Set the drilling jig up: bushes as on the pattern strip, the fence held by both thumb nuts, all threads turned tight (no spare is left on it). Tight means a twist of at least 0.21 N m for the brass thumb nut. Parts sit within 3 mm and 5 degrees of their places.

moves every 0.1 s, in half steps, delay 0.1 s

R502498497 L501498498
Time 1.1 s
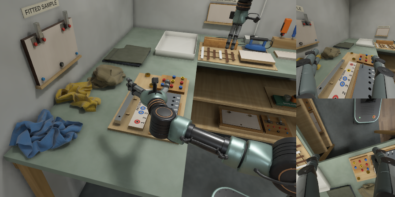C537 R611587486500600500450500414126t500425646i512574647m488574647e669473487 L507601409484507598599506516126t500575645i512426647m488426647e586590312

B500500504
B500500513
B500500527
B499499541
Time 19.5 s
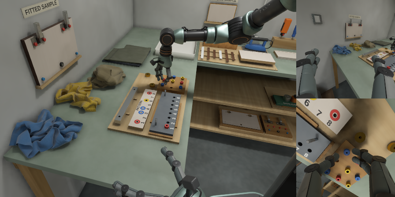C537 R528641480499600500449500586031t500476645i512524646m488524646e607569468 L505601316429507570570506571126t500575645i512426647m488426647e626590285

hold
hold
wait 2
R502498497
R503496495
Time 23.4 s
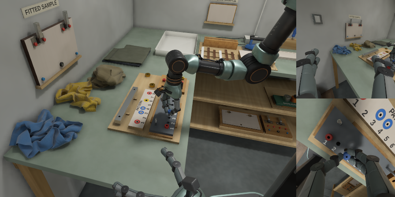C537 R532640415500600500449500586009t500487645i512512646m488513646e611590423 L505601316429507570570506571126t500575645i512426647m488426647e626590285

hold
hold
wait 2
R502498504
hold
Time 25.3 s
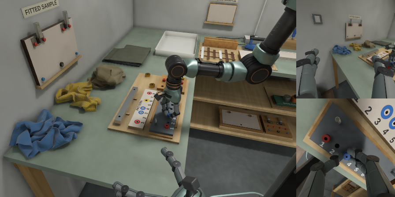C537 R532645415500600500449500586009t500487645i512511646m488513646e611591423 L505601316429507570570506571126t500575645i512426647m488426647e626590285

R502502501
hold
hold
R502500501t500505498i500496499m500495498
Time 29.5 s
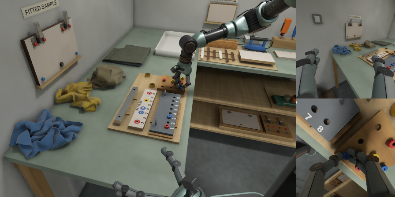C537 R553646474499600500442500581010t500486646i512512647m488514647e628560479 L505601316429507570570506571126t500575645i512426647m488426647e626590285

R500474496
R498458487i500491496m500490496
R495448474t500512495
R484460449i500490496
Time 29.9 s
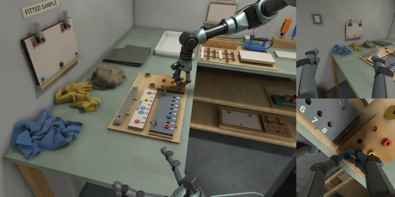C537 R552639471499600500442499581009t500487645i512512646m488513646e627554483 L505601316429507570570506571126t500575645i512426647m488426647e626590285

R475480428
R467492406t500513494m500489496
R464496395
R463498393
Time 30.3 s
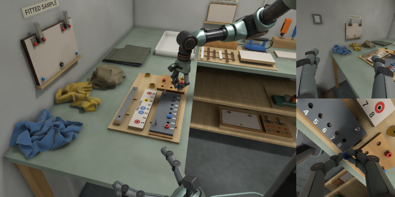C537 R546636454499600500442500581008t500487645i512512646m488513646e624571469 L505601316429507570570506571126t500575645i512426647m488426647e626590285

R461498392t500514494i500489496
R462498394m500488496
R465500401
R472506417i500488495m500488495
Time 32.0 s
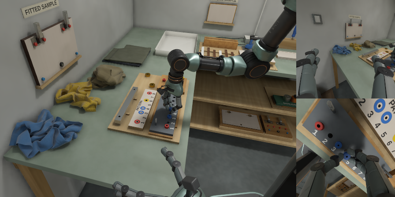C537 R534643423499600500442499581008t500487645i512512647m488513647e614589432 L505601316429507570570506571126t500575645i512426647m488426647e626590285

R503508499m500486494
R503508499
R503510499
R503510499
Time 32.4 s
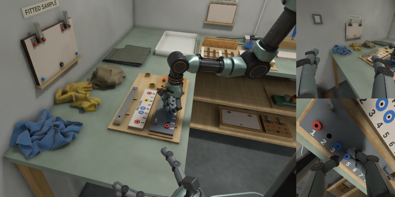C537 R534645423499600500442499581008t500487645i512512647m488513646e614590431 L505601316429507570570506571126t500575645i512426647m488426647e626590285

R501506498
hold
hold
hold
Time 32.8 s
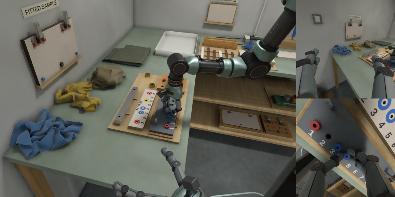C537 R534646423499600500442499581008t500487645i512512647m488513646e614590431 L505601316429507570570506571126t500575645i512426647m488426647e626590285

R502500501t500508497i500493498m500493498
Rt500501500i500499500m500499500
Rt500499500i500501500m500502500
R503498499t500497500i500503500m500503500
R502490501t500496499i500504499m500504499
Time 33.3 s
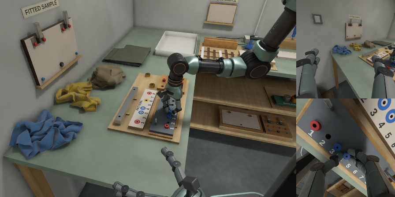C537 R534646423499600500442499581012t500485646i512513647m488515647e614590431 L505601316429507570570506571126t500575645i512426647m488426647e626590285

R502476504t500492500i500509500m500508500
R504452516t500492500i500510500m500508500
R508438535i500507500m500506500
R511448560
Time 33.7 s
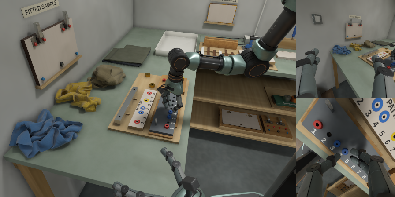C537 R535638426499600500442499581029t500477645i512522647m488523647e614588437 L505601316429507570570506571126t500575645i512426647m488426647e626590285

R514470582
R518488601t500499500
R519496611
R518498612
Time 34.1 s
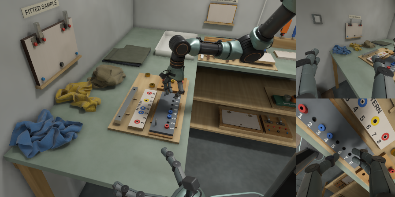C537 R538634446499600500442499581031t500476645i512523647m488524646e617579458 L505601316429507570570506571126t500575645i512426647m488426647e626590285

R519498611
R519498611
R520498609501500498500
R519500606
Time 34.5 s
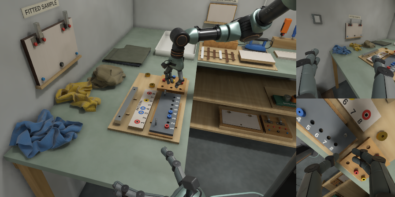C537 R541635469500600500442500581031t500475645i512523647m488524646e619563476 L505601316429507570570506571126t500575645i512426647m488426647e626590285

R518504601500500500500
R516520583
R512532563
R509530533
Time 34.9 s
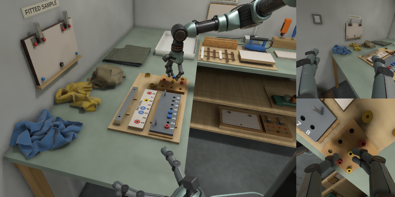C537 R544639487500600500442500581031t500475645i512523647m488524646e619557481 L505601316429507570570506571126t500575645i512426647m488426647e626590285

R505520515
R503510502
hold
hold
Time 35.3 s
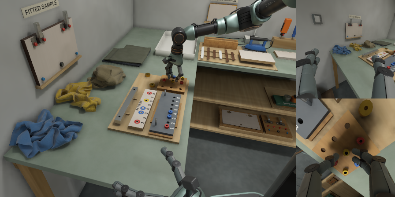C537 R544642489500600500442500581031t500475645i512523647m488524646e619558480 L505601316429507570570506571126t500575645i512426647m488426647e626590285

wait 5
R502504497t500505500i500495500m500495500
R502514497
R501518498t500505500i500495500
R501516498t500505500i500495500m500495500
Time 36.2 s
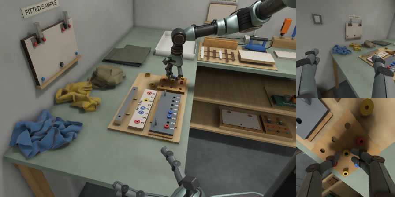C537 R544644489500600500442500581023t500479645i512519647m488520646e619561478 L505601316429507570570506571126t500575645i512426647m488426647e626590285

R501510498t500505500i500495500m500495500
Rt500505500i500495500
Rt500505500i500495500m500495500
Rt500505500i500495500m500495500
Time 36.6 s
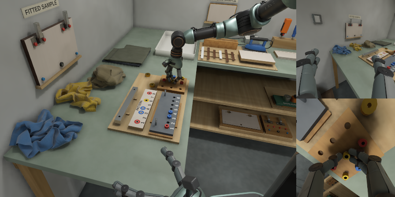C537 R544646489500600500442500581013t500485645i512514647m488515647e618562477 L505601316429507570570506571126t500575645i512426647m488426647e626590285

Rt500501500i500499500m500499500
R503494499t500506497i500495498m500496498
R503486499t500513494i500491496m500491496
R502474497t500517491i500487494m500487494
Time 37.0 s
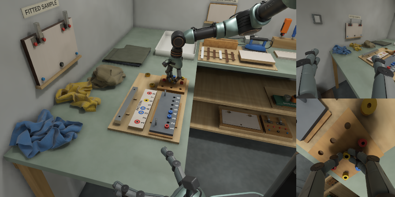C537 R544646489500600500442500581010t500486645i512513647m488514647e619561478 L505601316429507570570506571126t500575645i512426647m488426647e626590285

R501458487
R499448474t500516493i500487495m500487495
R497458450
R493478429
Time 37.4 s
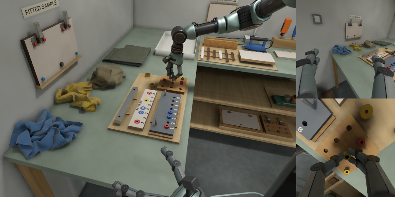C537 R543637485500600500442500581008t500488644i512512646m488514646e620556481 L505601316429507570570506571126t500575645i512426647m488426647e626590285

R491492409t500515493
R489496396
R489498392
R489498392
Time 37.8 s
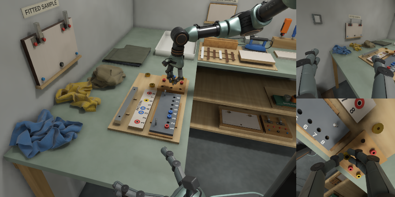C537 R541636466500600500442500581008t500488645i512512646m488514646e620568472 L505601316429507570570506571126t500575645i512426647m488426647e626590285

R489496392
R489498399
R493506417
R495516437
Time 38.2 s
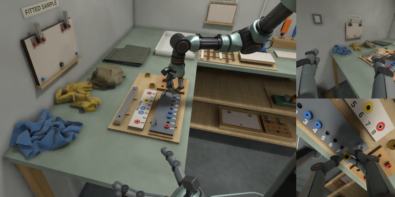C537 R539636445500600500442500581008t500488645i512512646m488514646e617581456 L505601316429507570570506571126t500575645i512426647m488426647e626590285

R498518464
R498516483
R502510497
R503504499
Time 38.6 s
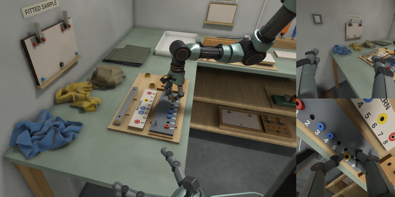C537 R538640438500600500442500581008t500488645i512512646m488514646e617584449 L505601316429507570570506571126t500575645i512426647m488426647e626590285

hold
hold
hold
R503502499
R502506501
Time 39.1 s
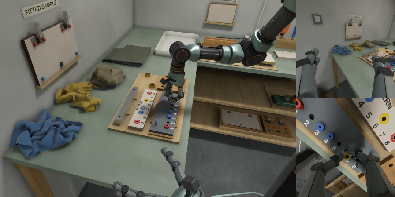C537 R538641438500600500442500581008t500488645i512512646m488514646e617584449 L505601316429507570570506571126t500575645i512426647m488426647e626590285

R503510499
R503510499
R503510499
R503508499
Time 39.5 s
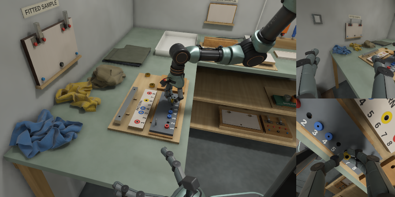C537 R538643438500600500442500581008t500488645i512512646m488514646e617585448 L505601316429507570570506571126t500575645i512426647m488426647e626590285

R501508498
R503510499
R502510501
R502508501
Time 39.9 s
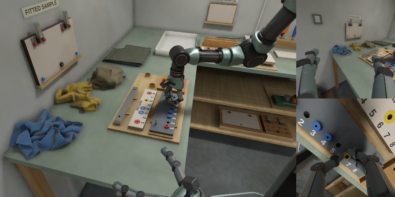C537 R538645438500600500442500581008t500488645i512512646m488514646e617585447 L505601316429507570570506571126t500575645i512426647m488426647e626590285

hold
R503500499
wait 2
Rt500511495i500490496m500490496
R502500501t500504499i500497499m500496499
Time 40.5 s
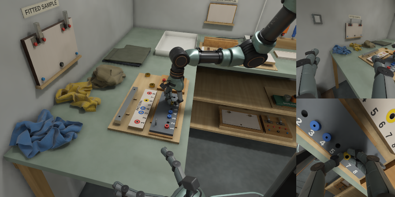C537 R538646438500600500442500581008t500488645i512512646m488514646e617585447 L505601316429507570570506571126t500575645i512426647m488426647e626590285

Rt500499500i500501500m500501500
R502498501t500498500i500502500m500502500
R502488501t500497500i500503500m500503500
R501476503t500496500i500504500m500504500
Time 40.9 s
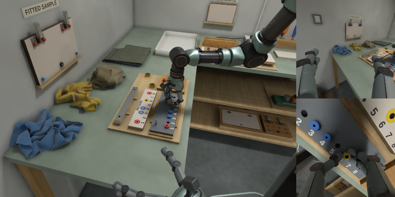C537 R538646438500600500442500581013t500485645i512514647m488516646e617585447 L505601316429507570570506571126t500575645i512426647m488426647e626590285

R498454515t500491500i500511500m500510500
R498440531i500509500m500507500
R496448558i500506500
R495468580
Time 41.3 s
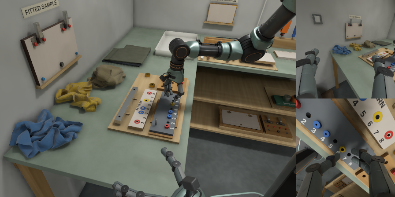C537 R537636445500600500441500581030t500477645i512523647m488523647e616580457 L505601316429507570570506571126t500575645i512426647m488426647e626590285

R492488597t500499500
R490496605
R488498611
R489498610
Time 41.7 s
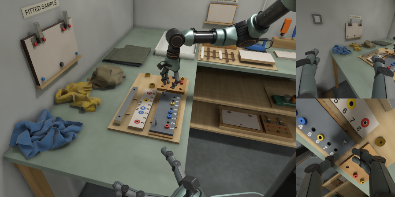C537 R535635467500600500442500581031t500476645i512523647m488524647e614569470 L505601316429507570570506571126t500575645i512426647m488426647e626590285

R491498606
R491504599
R494520582
R495532560
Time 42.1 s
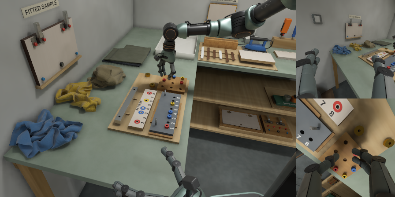C537 R532637487500600500442501581031t500476645i512523647m488524647e609563474 L505601316429507570570506571126t500575645i512426647m488426647e626590285

R499530534
R501520514
hold
hold
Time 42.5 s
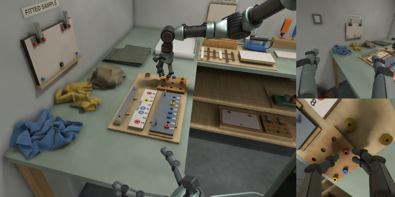C537 R532642492500600500442500581031t500476645i512523647m488524647e607565472 L505601316429507570570506571126t500575645i512426647m488426647e626590285

hold
R503498499
hold
hold
R501506498t500504500i500496500m500496500
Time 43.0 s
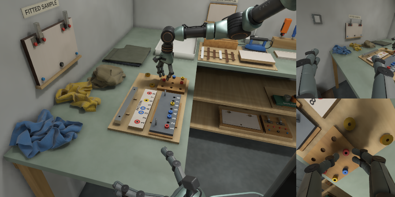C537 R532642492500600500442500581031t500476645i512523647m488524647e607565472 L505601316429507570570506571126t500575645i512426647m488426647e626590285

R502516497t500505500i500495500m500495500
R502520497i500495500m500495500
R501516498499502502500t500505500i500495500m500495500
R501508498t500505500i500495500m500495500
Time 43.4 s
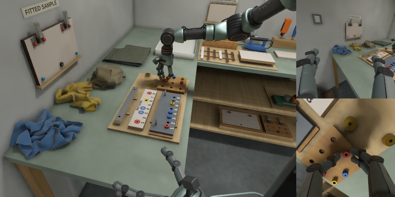C537 R532645492500600500442500581022t500480645i512519647m488519647e605566470 L505601316429507570570506571126t500575645i512426647m488426647e626590285

Ri500495500m500495500
Rt500505500i500495500m500495500
Rt500505500i500495500m500495500
Rt500499500i500495500m500498500
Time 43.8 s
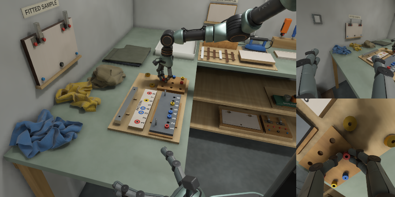C537 R532646492500600499442500582012t500485646i512514647m488514647e606566470 L505601316429507570570506571126t500575645i512426647m488426647e626590285

Rt500504498i500497498m500497498
R501488498t500510495i500493496m500492496
R503476495t500516493i500491495m500489495
R505456487m500490496
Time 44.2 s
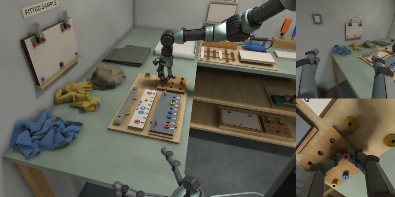C537 R531645492499600499442500582009t500486645i512512646m488513646e606566471 L505601316429507570570506571126t500575645i512426647m488426647e626590285

R510446476i500491496
R516458453i500490496m500489496
R520478430
R525492410t500514494
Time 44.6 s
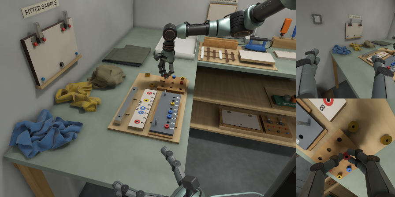C537 R534637485499600500442500582008t500487645i512512646m488513646e612563475 L505601316429507570570506571126t500575645i512426647m488426647e626590285

R527496398i500489496
R528498396t500515493m500488495
R528500401
R523506421
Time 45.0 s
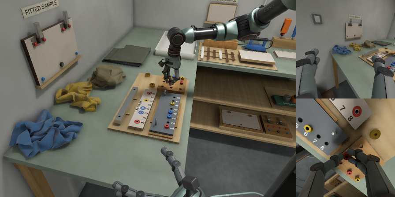C537 R539636465499600500442500582008t500487645i512512646m488513646e619569471 L505601316429507570570506571126t500575645i512426647m488426647e626590285

R516514440500500500500
R512518463
R507516481
R503510495
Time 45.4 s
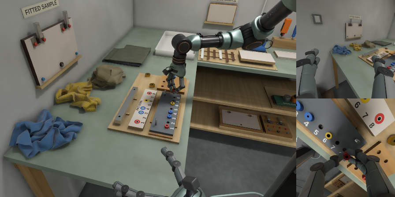C537 R542640454499600500442500582008t500487645i512512646m488513646e621574465 L505601316429507570570506571126t500575645i512426647m488426647e626590285

hold
hold
hold
R503500499
R504504498
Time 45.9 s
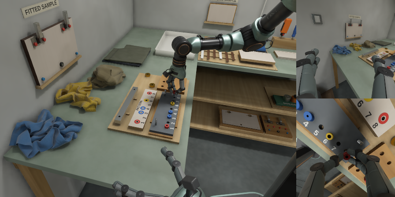C537 R542641454500600500442500582008t500487645i512512646m488513646e621575465 L505601316429507570570506571126t500575645i512426647m488426647e626590285

R504508498
R503508499
R501508498
R501508498
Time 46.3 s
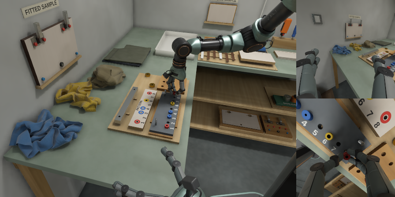C537 R542643454500600500442500582008t500487645i512512646m488513646e621576463 L505601316429507570570506571126t500575645i512426647m488426647e626590285

R503508499
R503508499
R503510499
R501510498
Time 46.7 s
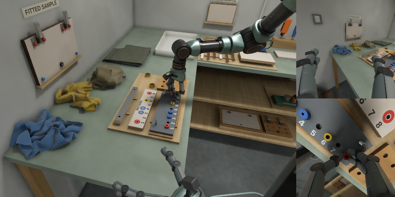C537 R542645454500600500442500582008t500487645i512512646m488513646e621577462 L505601316429507570570506571126t500575645i512426647m488426647e626590285

R501506498
hold
hold
hold
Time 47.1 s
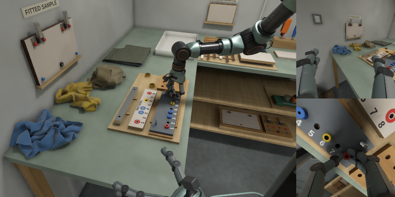C537 R542646454500600500442500582008t500487645i512512646m488513646e621577461 L505601316429507570570506571126t500575645i512426647m488426647e626590285

R503498499t500508497i500494498m500494498
R503500499t500499500i500499500m500499500
Rt500498500i500501500m500501500
R503498499t500498500i500503500m500503500
R503490499t500497500i500504500m500504500
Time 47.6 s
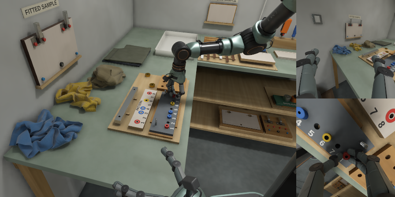C537 R542646454499600500442500582012t500485645i512513646m488514646e621577461 L505601316429507570570506571126t500575645i512426647m488426647e626590285

R501476498t500492500i500510500m500509500
R498454499500496500500t500484500i500517500m500517500
R495442497500490500500t500480500i500520500m500520500
R484450491500482500500m500515500
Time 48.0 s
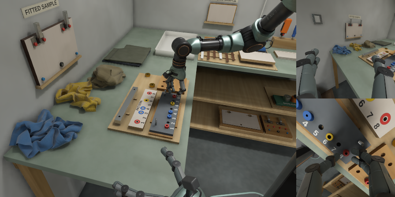C537 R541639454499600500439500580041t500471645i512528647m488529647e620574465 L505601316429507570570506571126t500575645i512426647m488426647e626590285

R470470485500472500500i500509500
R450486475500466500500
R434494466500464500500
R424498460500464500500
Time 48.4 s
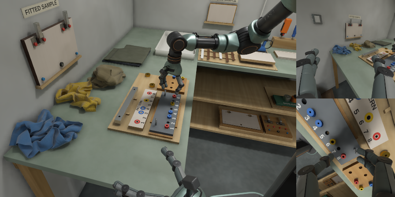C537 R532635449500600499423500564057t500462645i512536647m488536646e611578457 L505601316429507570570506571126t500575645i512426647m488426647e626590285

R419498457500464500500
R421498461502464501500
R429498463502464501500
R443496471502464501500
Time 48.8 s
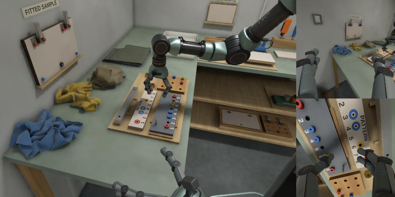C537 R515635441500600499409500542057t500462645i512537647m488536646e595581442 L505601316429507570570506571126t500575645i512426647m488426647e626590285

R459496479502466501500
R477498489500474500500
R491498495500486500500
hold
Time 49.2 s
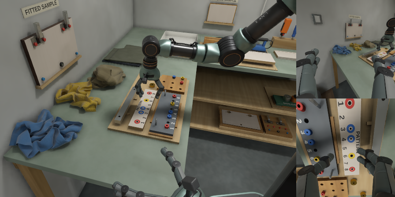C537 R509635438501600500403501525057t500462645i512537647m488536646e588579437 L505601316429507570570506571126t500575645i512426647m488426647e626590285

hold
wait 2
B501500500
B509499500
B522496500
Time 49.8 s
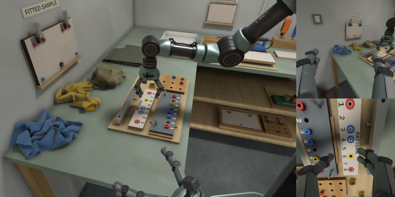C537 R509635438500600500403500524057t500462645i512537647m488536646e587579437 L505601316429507570570506571126t500575645i512426647m488426647e625590285

B537493499
B545491499
B547492499
R497502501 B542493500
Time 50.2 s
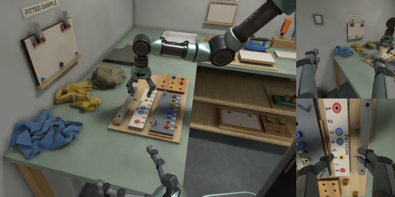C537 R493635439500600500403500525057t500462645i512537647m488536646e570579438 L489601317429507570570506571126t500575645i512426647m488426647e607590287

B529495500
B511498500
hold
hold
